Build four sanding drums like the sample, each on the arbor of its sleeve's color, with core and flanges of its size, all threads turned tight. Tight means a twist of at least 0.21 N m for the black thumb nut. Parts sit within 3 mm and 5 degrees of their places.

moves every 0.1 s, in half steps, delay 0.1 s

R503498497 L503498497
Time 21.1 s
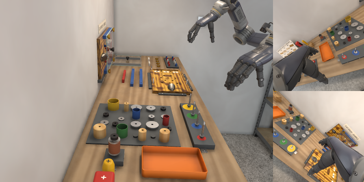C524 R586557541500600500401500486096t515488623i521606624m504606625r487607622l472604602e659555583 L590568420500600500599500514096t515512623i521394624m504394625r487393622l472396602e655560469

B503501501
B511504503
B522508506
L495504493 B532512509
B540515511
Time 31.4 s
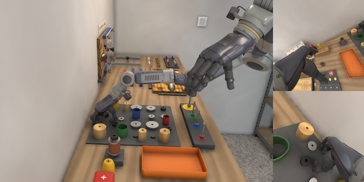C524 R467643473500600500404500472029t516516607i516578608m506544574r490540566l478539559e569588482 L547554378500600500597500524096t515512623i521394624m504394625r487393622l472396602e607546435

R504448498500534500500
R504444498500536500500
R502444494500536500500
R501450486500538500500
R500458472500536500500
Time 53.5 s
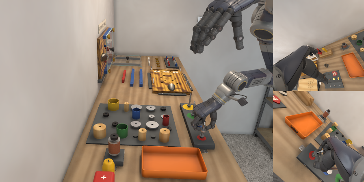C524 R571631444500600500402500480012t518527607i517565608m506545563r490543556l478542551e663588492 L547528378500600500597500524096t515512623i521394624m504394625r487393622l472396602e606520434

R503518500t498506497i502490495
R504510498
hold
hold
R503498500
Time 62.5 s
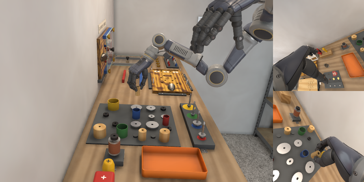C524 R507606493499600500414499449016t515531624i524562625m506562625r490542557l479541552e593585487 L547528378500600500597500524096t515512623i521394624m504394625r487393622l472396602e607520434

R587502432r499501499l500501499
R587502434
R587502434
R588500433
R587500434
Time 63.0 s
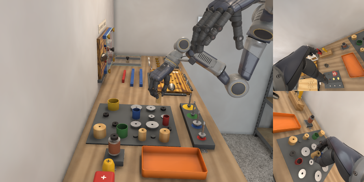C524 R531606475499600500414499449016t515531624i524562625m506562625r490543556l478542551e614594481 L547528378500600500597500524096t515512623i521394624m504394625r487393622l472396602e607520434

R586500433498498499500
R586500433
R587500434
R586500436
R583500436501498498500
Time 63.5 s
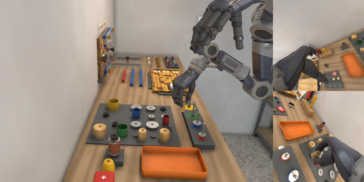C524 R554606457499600500414499448016t515531624i524562625m506562625r490543556l478542551e638596481 L547528378500600500597500524096t515512623i521394624m504394625r487393622l472396602e607520434

R577500441
R566500451
R548500464
R530500476
R516500487
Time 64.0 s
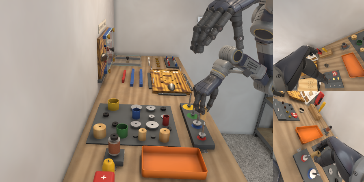C524 R571606444500600500415500448016t515531624i524562625m506562625r490543556l478542551e653592487 L547528378500600500597500524096t515512623i521394624m504394625r487393622l472396602e606520434

hold
hold
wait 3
R502500501
hold
hold
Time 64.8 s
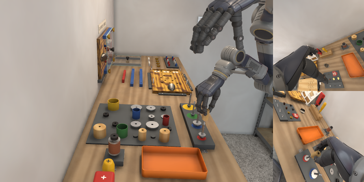C524 R572606443500600500415500447016t515531624i524562625m506562625r490543556l478542551e654592488 L547528378500600500597500524096t515512623i521394624m504394625r487393622l472396602e606520434

hold
R503506500
R503512500
R503514500
R503512497
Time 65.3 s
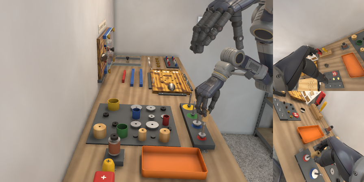C524 R572608443500600500415500447016t515531624i524562625m506562625r490543556l478542551e655592488 L547528378500600500597500524096t515512623i521394624m504394625r487393622l472396602e606520434

R503514497
R501518498
R503530500
R503542500
R503548500
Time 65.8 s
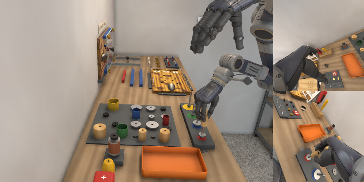C524 R572615443500600500415500447016t515531624i524562625m506562625r490543556l478542551e658591489 L547528378500600500597500524096t515512623i521394624m504394625r487393622l472396602e606520434

R503546500
R503536500
R501522498
R501510498
hold
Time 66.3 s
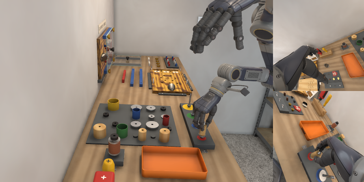C524 R572624443500600500415500447016t515531624i524562625m506562625r490543556l478542551e662589490 L547528378500600500597500524096t515512623i521394624m504394625r487393622l472396602e606520434

hold
R503498500t502510497i499495498m500495498
Rt501503499i500498499m500498499
R501496498t500499500i500501500m500501500
R501492498t500498500i500502500m500502500
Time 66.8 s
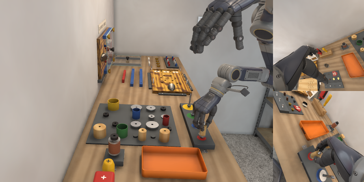C524 R572624443500600500415500447018t516530624i524562625m506562625r490543556l478542551e662589490 L547528378500600500597500524096t515512623i521394624m504394625r487393622l472396602e606520434

R503476500t500497500i500504500m500504500
R500456503499502502500t500496500i500504500m500504500
R485444516499512502500t500493500i500509500m500508500r500500503l501498502
R465446533500522500500r500499504l500499503
R448466548501524498500m500505500r500498507l501498506
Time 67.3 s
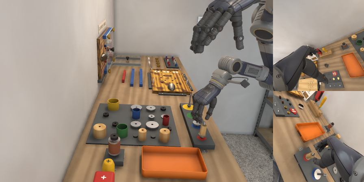C524 R569615446499600499412499453031t515523624i524570625m506570625r490542558l478541552e659590489 L548528378500600500597500524096t515512623i521394624m504394625r487393622l472396602e606520434

R438490557501524498500r500499504
R434502562500526500500r500501503l500500502
R435508563500526500500r500500502l500500502
R437516562502524501500r500500502
R439526559502524501500
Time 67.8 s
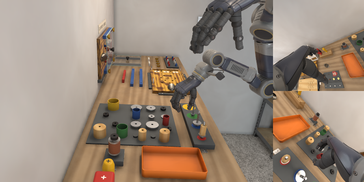C524 R552614462500600500403500475037t515521624i524573625m506573625r490541564l478540558e647594483 L547528378500600500597500524096t515512623i521394624m504394625r487393622l472396602e606520434

R448530551502524501500r500500501l501500501
R456528541500520503500r500499501
R469522529500514503500
R482514519500508500500r500499501l500500501
R492506509500504500500
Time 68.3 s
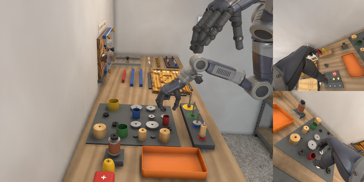C524 R539621473500600500400500492037t515521624i524573625m506573625r490540565l479539559e638596481 L547528378500600500597500524096t515512623i521394624m504394625r487393622l472396602e607520434

hold
R504498498502500501500
hold
R503502497
R503516497
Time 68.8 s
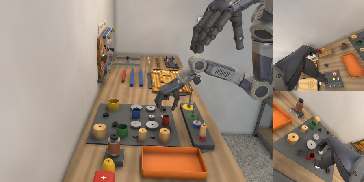C524 R538621474500600500400500493037t515521624i524573625m506573625r490540566l479539560e638596481 L547528378500600500597500524096t515512623i521394624m504394625r487393622l472396602e607520434

R504532498
R503546500
R503552500
R504540498
R504522498
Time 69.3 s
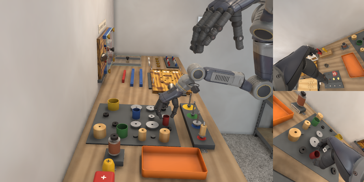C524 R538632474500600500400500493037t515521624i524573625m506573625r490540566l479539560e640595481 L547528378500600500597500524096t515512623i521394624m504394625r487393622l472396602e607520434

hold
hold
R501498498
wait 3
Rt500507500i500492500m500492500
Rt500501500i500499500m500499500
R503496500t500506499i499498499m500498499r500500499l500500499
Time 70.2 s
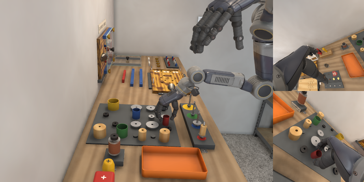C524 R538634474500600500400500493034t515522624i524572625m506572625r490540566l479539560e641595481 L547528378500600500597500524096t515512623i521394624m504394625r487393622l472396602e607520434

Rt500503500i500495500m500495500r500501500l501500500
Ri500496500m500496500r500500501
Rt500502501m500496501r500500501
R501498498t500499500m499500500
Rt500503499i499498500m500498499r500500499l500500499
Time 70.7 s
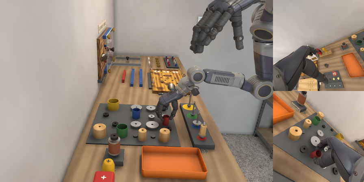C524 R538634474500600500400500493025t515526624i524566625m506566625r490540566l479539560e641595481 L547528378500600500597500524096t515512623i521394624m504394625r487393622l472396602e607520434

Rt500508498i499496499m500496498r500500497l500500497
Rt500507498m500497499
R503488500t500507498m500497499r500500497l501500497
R503470500r500500497l501500498
R504442498500498500500m500496499r500500497l501500498
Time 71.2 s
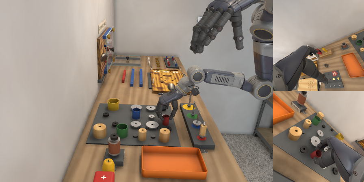C524 R538633474500600500400500493023t515528624i523565625m506566625r490540563l479539557e641595481 L547528378500600500597500524096t515512623i521394624m504394625r487393622l472396602e607520434

R508412494500492500500i500496499r500500497l500500498
R520402482500488500500t500507499r500500497l500500498
R539412465500486500500t500508499l500500498
R558434444500482500500t501510498i499495499m500495498r500501497l500501498
R574464431500482500500
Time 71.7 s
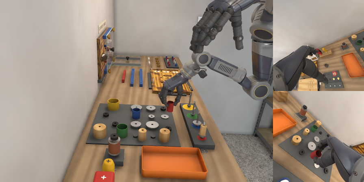C524 R543612470499600500401499486022t515528624i524565625m506565625r490540559l479539553e638596481 L547528378500600500597500524096t515512623i521394624m504394625r487393622l472396602e607520434

R582486425500482500500l500501499
R583498423501482498500r500501499l500501499
R577500428500484497500
R568502436498486499500
R555502449500488500500m500495499r499501499
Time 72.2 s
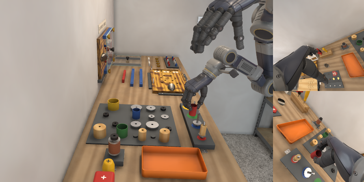C524 R563607451500600501405500469022t515528624i523565625m506565625r490541557l478541551e651593486 L548528378500600500597500524096t515512623i521394624m504394625r487393622l472396602e607520434

R539500465500492500500
R522500479498496499500
hold
hold
hold
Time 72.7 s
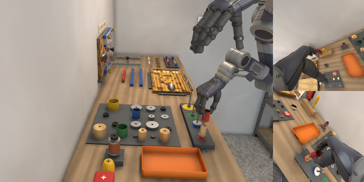C524 R572608443500600500407500463022t516528624i523565625m506565625r490542556l478541551e655592490 L547528378500600500597500524096t515512623i521394624m504394625r487393622l472396602e606520434

R502518501
R502534501500496500500
R504532501500484500500
R503520500500470500500
R503514500500464500500
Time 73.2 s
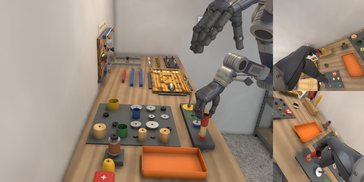C524 R572613443500600500409500459022t516528624i523565625m506565625r490542556l478541551e658590490 L547528378500600500597500524096t515512623i521394624m504394625r487393622l472396602e606520434

R501514498499464502500
R501522498499472502500
R501528498502480501500
R503528500502490501500
R503526500
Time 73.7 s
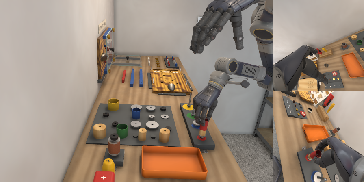C524 R572619443500600500424500435022t516528624i523565625m506565625r490542556l478541551e658590490 L547528378500600500597500524096t515512623i521394624m504394625r487393622l472396602e606520434

R503524500
R503520500
R503512500
R501504498500498500500
hold
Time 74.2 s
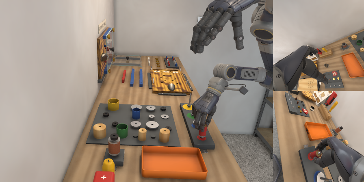C524 R572625443499600500425500434022t516528624i523565625m506565625r490542556l478541551e660590490 L547528378500600500597500524096t515512623i521394624m504394625r487393622l472396602e606520434

R503500500500500500500t499510498r500501500
Rt499508498i500496499m500496498
R503498500t500503500i500499500m500499500
Rt501499500i500501500m500501500r500499500
R501496498t501498500i500502500m500502500
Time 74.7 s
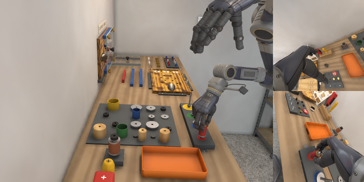C524 R572625443500600500425500433023t515527624i524565625m506565625r490543556l478541551e660590490 L547528378500600500597500524096t515512623i521394624m504394625r487393622l472396602e606520434

R501492498t500497500i500504500m500503500
R501472498t500496500i500504500m500504500
R499452502t500495500i500506500m500507500r500500503l500499501
R478444521500502500500t500496500r500499504l500498505
R455448543500504500500i500503500r500499507l500499504
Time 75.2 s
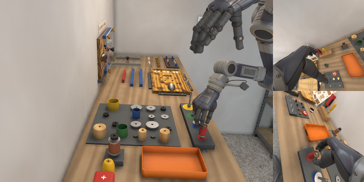C524 R572619443499600500425500433033t515523624i524571625m506571625r490541557l478541551e658590490 L547528378500600500597500524096t515512623i521394624m504394625r487393622l472396602e606520434

R435468558500504500500
R426490566r500500504l501500502
R423504569500504500500t500499500r500500502
R423512569r500500502l500500502
R426522569500504500500l500500502
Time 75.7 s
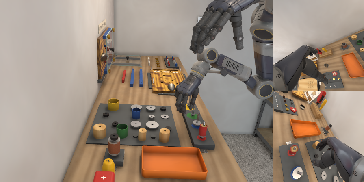C524 R554613459500600500423500436038t515520624i524573625m506574625r490540564l479540557e641595481 L547528378500600500597500524096t515512623i521394624m504394625r487393622l472396602e606520434

R427528567502504501500r500500501
R426532566502504501500
R427532564502504501500l501500501
R436528559502504501500
R445524551
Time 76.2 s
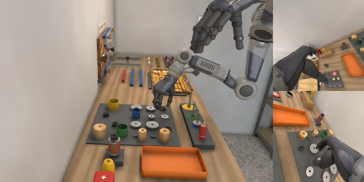C524 R533621477500600500421500439039t515520624i524573625m506574625r490540566l479540559e621595479 L547528378500600500597500524096t515512623i521394624m504394625r487393622l472396602e607520434

R461516535502502501500
R477510522
R492504509
hold
hold
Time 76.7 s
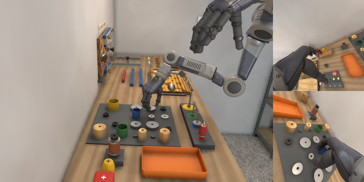C524 R523625486500600500420500440039t515520624i524573625m506574625r490540566l479540559e611593480 L547528378500600500597500524096t515512623i521394624m504394625r487393622l472396602e607520434

R501498498
R501498498
hold
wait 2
R503496497
hold
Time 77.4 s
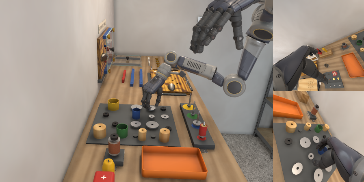C524 R523625486500600500420500440039t515520624i524573625m506574625r490540566l479540559e611593480 L547528378500600500597500524096t515512623i521394624m504394625r487393622l472396602e607520434

hold
hold
R504518498
R504538498
R504552498
R501556498
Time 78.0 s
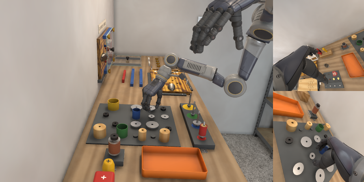C524 R523629486500600500420500440039t515520624i524573625m506574625r490540566l479540559e612593480 L547528378500600500597500524096t515512623i521394624m504394625r487393622l472396602e607520434

R501544498
R503524500
R503510500
hold
hold
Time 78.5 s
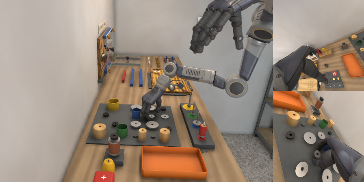C524 R523639486500600500420500440039t515520624i524573625m506574625r490540566l479540559e614594480 L547528378500600500597500524096t515512623i521394624m504394625r487393622l472396602e607520434

hold
R503496497t500508500i500492500m500491500
Rt500503500i500499500m500499500
Rt500507499i499497500m500497499r500500498l500500498
Rt500504500i500495500m500495500r500500501l500499500
Ri500495500m500495500r500500501
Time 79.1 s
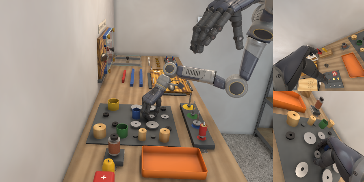C524 R523639486500600500420500440029t515526624i523570625m506570625r490540565l479540558e614594480 L547528378500600500597500524096t515512623i521394624m504394625r487393622l472396602e607520434

Rt500502500i500495500m500496500r500500501
Rt500501500i500499500m500500499
Rt500505498i500498499m500498499r500500498l500501499
Rr500500497l501500497
Rt500506499i500497500m500497500r500500497l501500497
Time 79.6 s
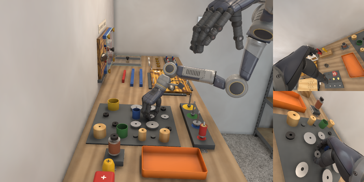C524 R523639486500600500420500440023t516528624i524565625m506567625r490540565l479539558e614594480 L547528378500600500597500524096t515512623i521394624m504394625r487393622l472396602e607520434

R503496500m500496499r500500497l501500497
R503490500r500500497
R503482500t500506499i499497499m500496499r500500497l500501498
R501466498
R503448497
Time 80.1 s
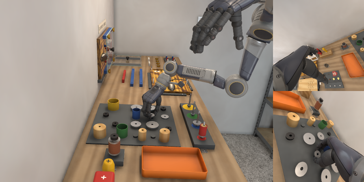C524 R523636486500600500420500440022t516528624i524564625m507566625r490540561l479540554e614594480 L547528378500600500597500524096t515512623i521394624m504394625r487393622l472396602e607520434

R509426492500502500500r500501498l500501499
R518412484
R535420469500504500500
R554438453r499501499
R568462442498502499500
